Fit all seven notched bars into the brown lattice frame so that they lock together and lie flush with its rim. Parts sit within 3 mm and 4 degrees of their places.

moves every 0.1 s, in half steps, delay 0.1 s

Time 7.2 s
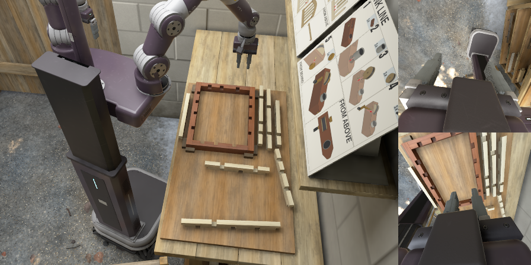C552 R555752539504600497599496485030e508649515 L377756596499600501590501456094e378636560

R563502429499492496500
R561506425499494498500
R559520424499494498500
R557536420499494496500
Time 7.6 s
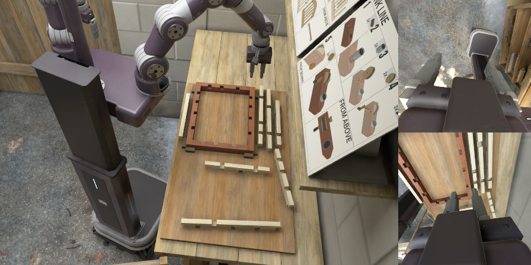C552 R567754524505600497599495490030e515652509 L376756596499600501590501456094e378636561

R554556417499494496500
R550568412499494498500
R547574409497494499500
R544574406497494497500
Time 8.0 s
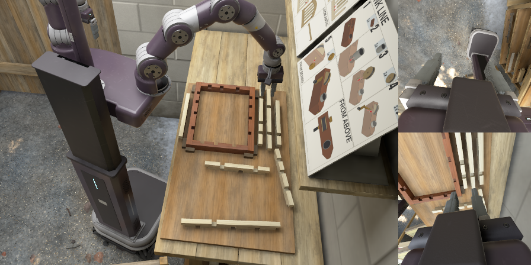C552 R577766507506600497600494494030e526662501 L377756596499600501590501456094e378636561

R542574403499492496500
R539574400499492496500
R537576396499494496500
R535576395499494496500
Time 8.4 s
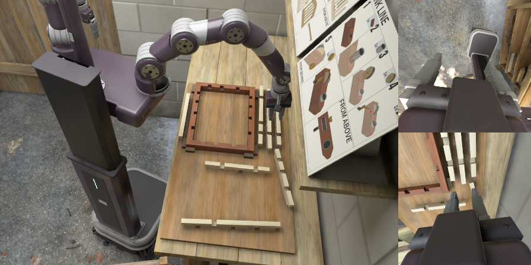C552 R586781487507600496600493499030e534675489 L377756596499600501590501456094e378636561

R532574392499494496500
R530574388499494496500
R527574385499494496500
R524574384499494496500
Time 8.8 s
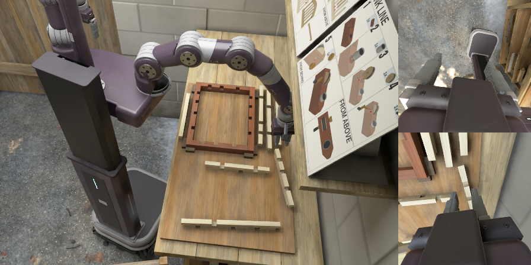C552 R592796465509600497600492504030e538692476 L377756596499600501590501456094e378636561

R521570385499494496500
R517566393497494499500
R511548423497496499500
R508528454499498496500
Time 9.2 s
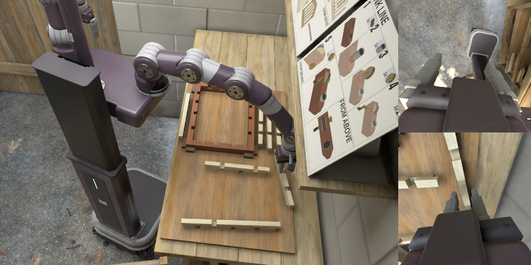C552 R595809445509600497599492508030e538712465 L377756596499600501590501456094e378636561

R507512480
R503506492
hold
hold
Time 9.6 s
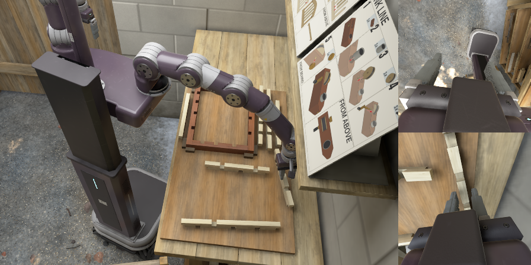C552 R595810443511599496599490508030e537714463 L377756596499600501590501456094e378636561

hold
hold
R504504494
hold
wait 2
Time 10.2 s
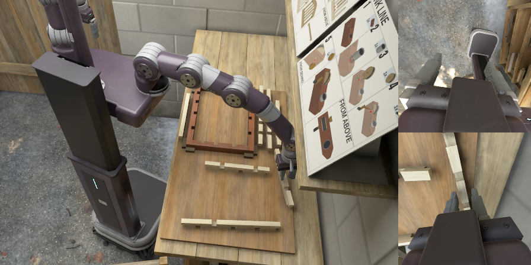C552 R596810442511599496599490508030e537715463 L377756596499600501590501456094e378636561

hold
R499510503500498500500
R498520505
R499532503
R500536500
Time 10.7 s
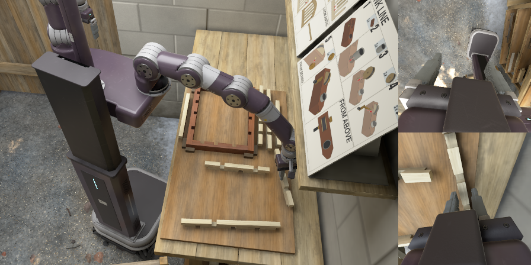C552 R595812443511599496599490509030e537717464 L377756596499600501590501456094e378636561

R501532497
R503522497
R501514497
hold
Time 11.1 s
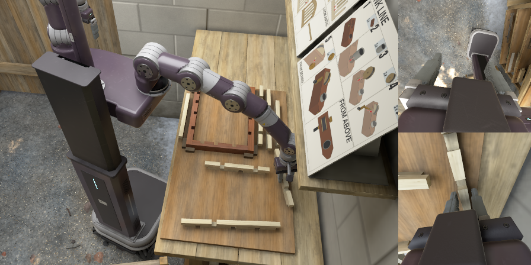C552 R595818443511599496599490509030e536722464 L377756596499600501590501456094e378636561

hold
hold
R503502497500500500470
hold
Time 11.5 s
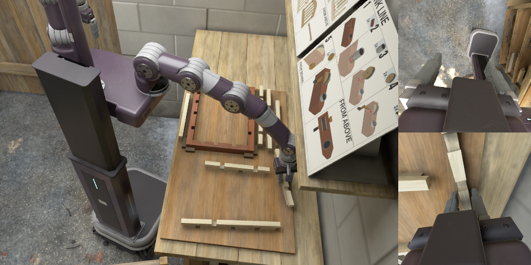C552 R595818443511599496599490509024e536722464 L377756596499600501590501456094e378636561

hold
hold
R500498496
R500490496
R503470497
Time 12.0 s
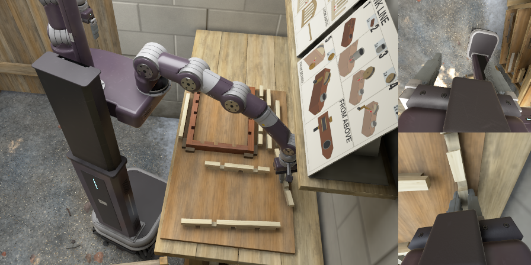C552 R595818443511599496599490509017e537721464 L377756596499600501590501456094e378636561

R503444497
R498432505500496500500
R486438520501488502500
R468458546500476504500
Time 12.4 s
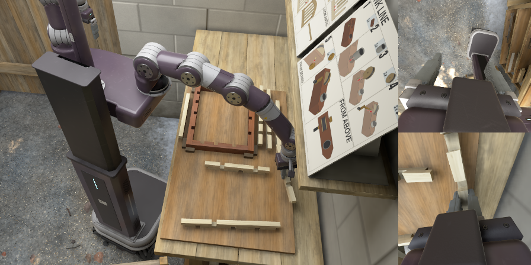C552 R594807444512599495599489511017e537706465 L377756596499600501590501456094e378636561

R450480577500464504500
R434494598500454504500
R429500606500450506500
R426502609500448506500
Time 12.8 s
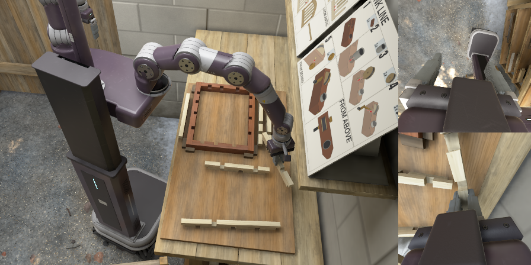C552 R583802461511599497592491537017e536690474 L377756597499600501590501456094e378636561

R426502609500448506500
R425500608500448506500
R425500608500448504500
R425502608500446504500e496472579 Le498502507
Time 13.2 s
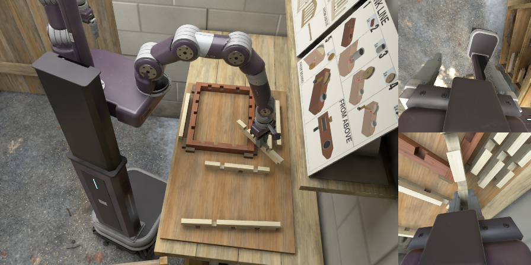C552 R568802483508600498573495568017e534682487 L377756596499600501590501456094e378636561

R427502607500446504500
R427502607500448504500
R425502608499448503500
R426508605497448503500
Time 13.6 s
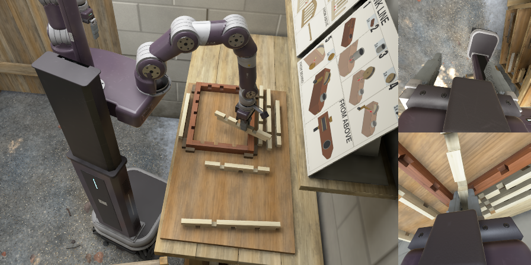C552 R553802506506600499544498590017e531679504 L377756596499600501590501456094e378636561

R431518599496450501500
R442524578498460501500
R461522549501476502500
R481516524503488501500
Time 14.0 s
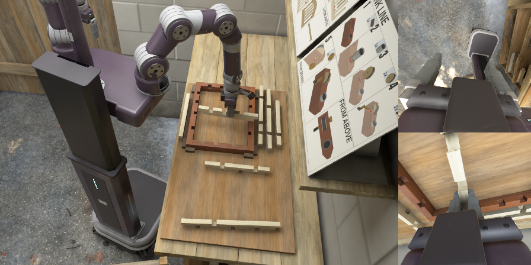C552 R540806524506600498514501599017e522682518 L376756597499600501590501456094e378636561

hold
R500502500
hold
R499500498
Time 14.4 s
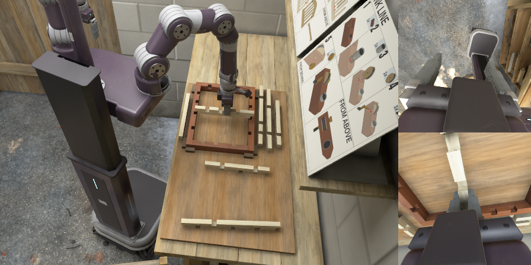C552 R538807527506600500511500599017e521683519 L377756596499600501590501456094e378636561

hold
R499502498
R496504501501498502500
R494504502
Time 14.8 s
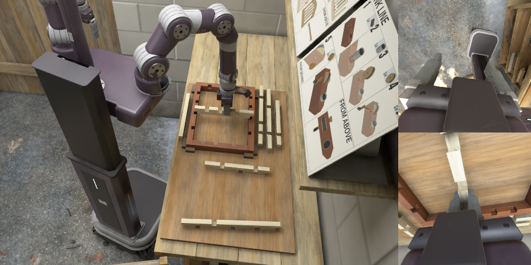C552 R538808527506600500511500599017e521683519 L377756596499600501590501456094e378636561

R496506500
R501508497
R500514496
R501518497
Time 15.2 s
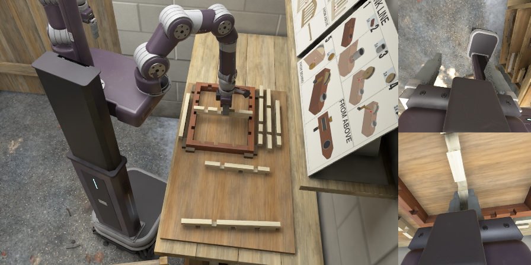C552 R537809527505600500510500600017e522685519 L377756596499600501590501456094e378636561

R502520499
R501518497
R501516497
R501516497
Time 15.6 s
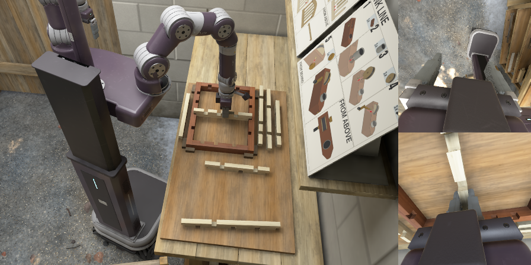C552 R537813527505600500510500600017e522689520 L377756597499600501590501456094e378636561

R501520497
R499522498
R499524498
R499520498
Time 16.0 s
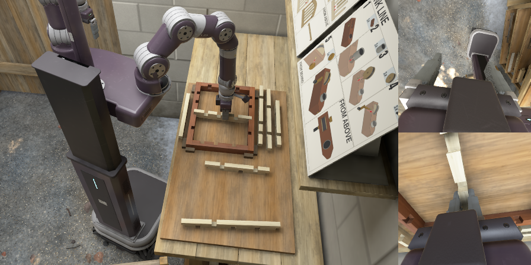C552 R537816527505600500510500599017e522692520 L377756596499600501590501456094e378636561

hold
hold
hold
R501498497500500494500
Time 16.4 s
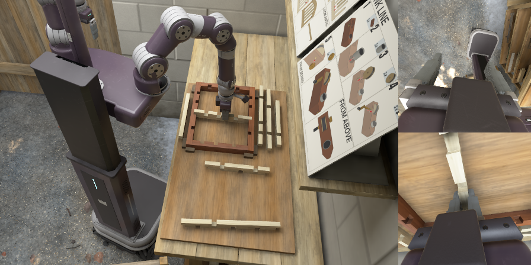C552 R537817527506600500510500599017e522693520 L376756596499600501590501456094e378636561

R500480496499500487500
R500480494499500487500
R499490492
R500502494
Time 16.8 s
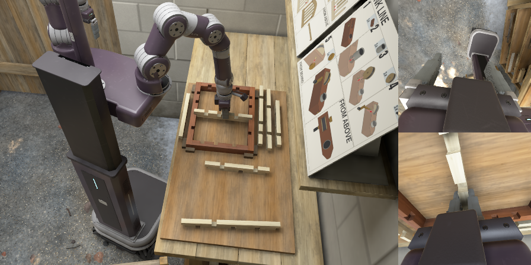C552 R537814527513599500510499600017e511692516 L377756597499600501590501456094e378636560

R504504499
R503506501
R501506502
R499502498
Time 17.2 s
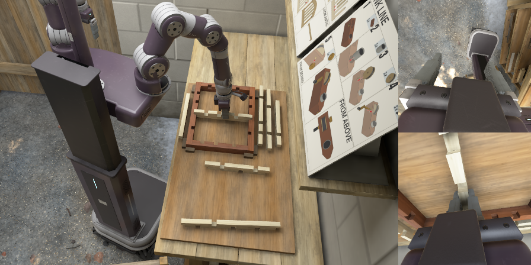C552 R538815527512599499510500599017e512693517 L377756597499600501590501456094e378636561

R499500496
R498502494
R500506496
R500512496
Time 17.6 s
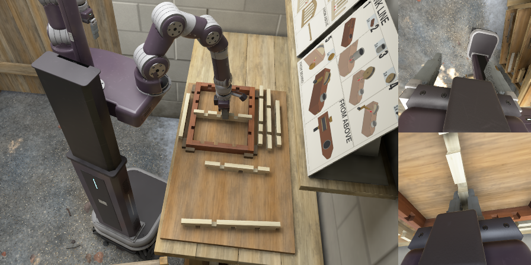C552 R537815527513599500510499599017e512693516 L376756596499600501590501456094e378636561

R501516497
R501518497
R501518497
hold
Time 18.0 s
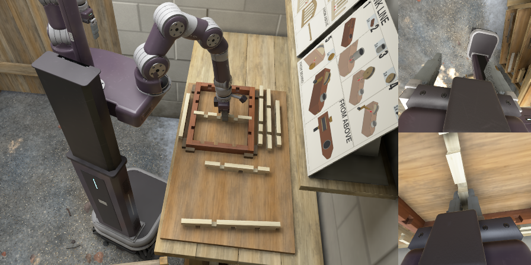C552 R537819527513599499510499599017e512696516 L377756596499600501590501456094e378636560

R500508496
hold
hold
R500508496501500502510
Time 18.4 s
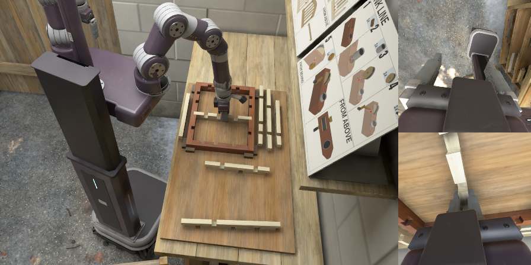C552 R537819527513599500510499599017e512696516 L376756596499600501590501456094e378636561

hold
R501502497500500500500
R501492497
R501480497
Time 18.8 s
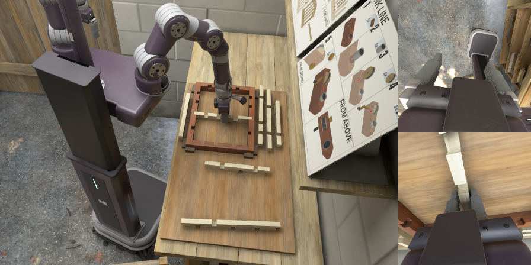C552 R537820527512599499510499599027e512697516 L377756597499600501590501456094e378636560

R504454499500502500500
R510434498501510502500
R529434498501530504500e515442507 Le498504507
R551448498502554506500
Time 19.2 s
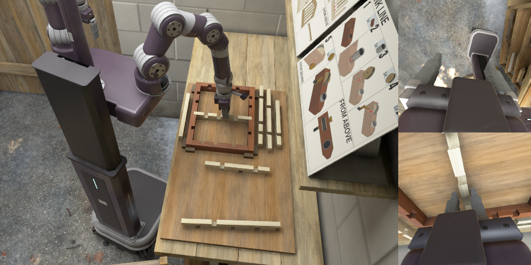C552 R538809527512599499515499599027e513686516 L376756596499600501590501456094e378636560

R568470498502572506500
R578490498503584507500
R581498499503588507500
R581500499504590505500
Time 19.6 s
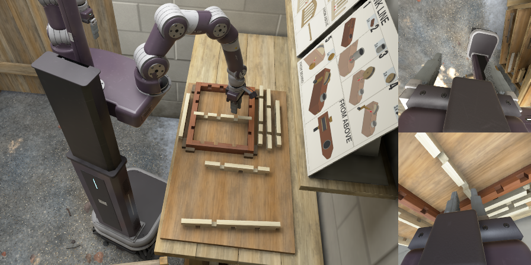C552 R553804527506600496563499577027e521686515 L377756597499600501590501456094e378636560

R580502497505590502500
R580508497505588502500
R578522498505584502500
R573534500506576500500
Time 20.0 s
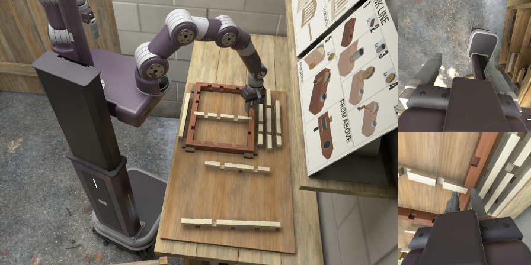C552 R569805527500600497597500524027e529696513 L376756596499600501590501456094e378636560

R551532500504556499500
R529522498503532497500
R512512498501512497500
hold
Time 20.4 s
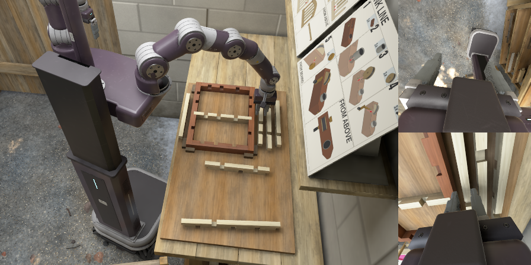C552 R579811528500600500599500488027e533704512 L377756597499600501590501456094e378636560

R501500497
hold
hold
hold
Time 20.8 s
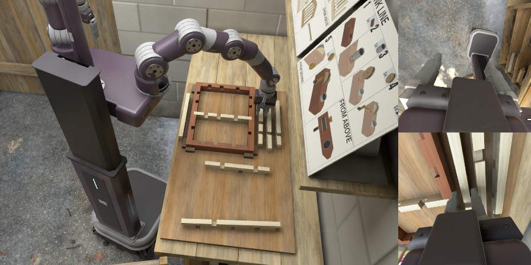C552 R579811528500600500599500489027e533704512 L376756596499600501590501456094e378636560

hold
R499498498
hold
hold
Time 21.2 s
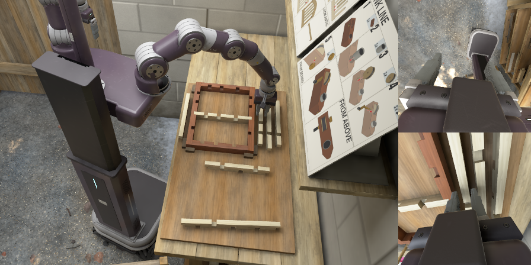C552 R579810528500600500599500489027e533704513 L377756596499600501590501456094e378636560

hold
R500510496502502499500
R500518496
R500528496
R501532497
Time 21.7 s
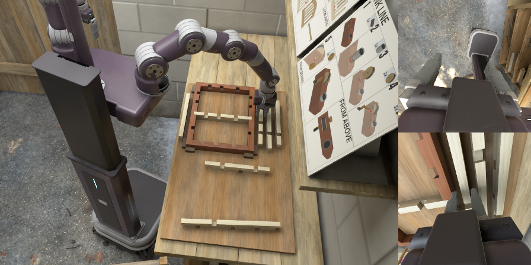C552 R579813528501600501599500488027e533707512 L377756596499600501590501456094e378636560

R501530497
R501522497
R501512497
hold
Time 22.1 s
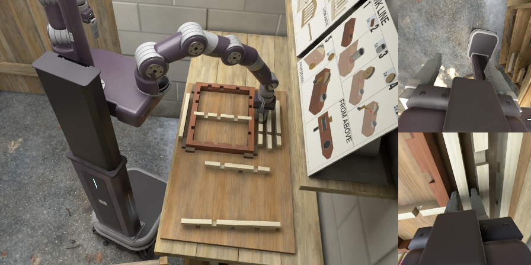C552 R579818528500600501599500488027e533711512 L377756596499600501590501456094e378636560

hold
hold
R499500498500500500473
hold
hold
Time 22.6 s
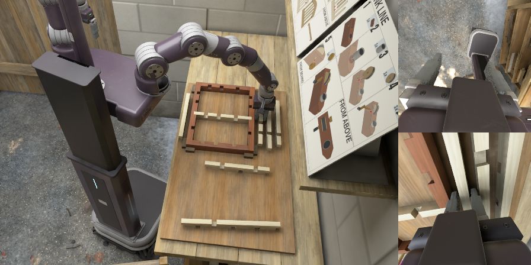C552 R579818528501600501599499488017e533711512 L377756596499600501590501456094e378636560

hold
R501496497
R501488497
R503468497
R501444497
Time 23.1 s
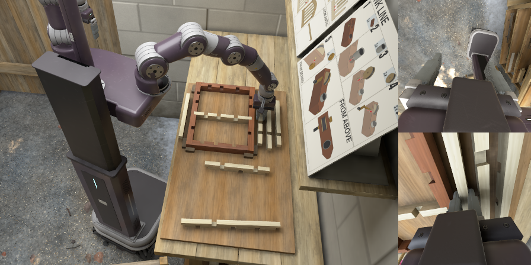C552 R579817528501600500599499488017e533708512 L377756596499600501590501456094e378636560

R497432499500506500500
R493438498501514502500
R485458499501530502500
R475480501501548502500
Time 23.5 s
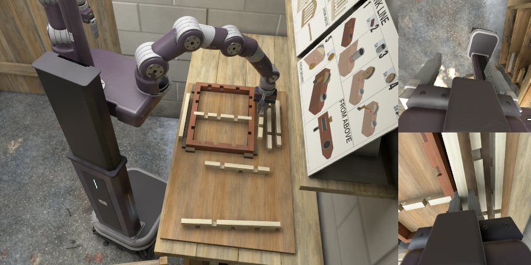C552 R578804528501600501598499481017e531697512 L376756596499600501590501456094e378636560

R467494504498562501500
R465498505498568501500
R464500505501568502500
R461500504501568502500
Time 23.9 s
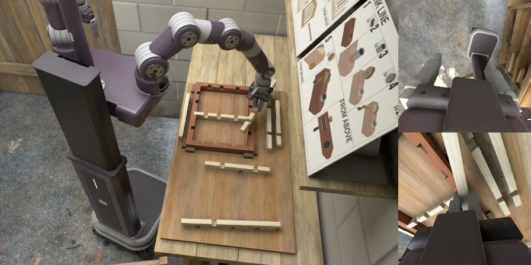C552 R571803529501600500580499440017e528692514 L377756597499600501590501456094e378636560

R463500503500570500500
R463500503500568500500e480488510
R463500503501568502500e478490510
R463498503501568502500
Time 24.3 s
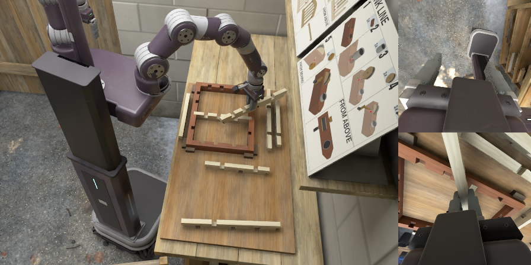C552 R563803530501600500542499409017e524689515 L377756596499600501590501456094e378637560

R463498503501570502500
R464500505500570500500
R463502503500570500500
R464500505500568500500
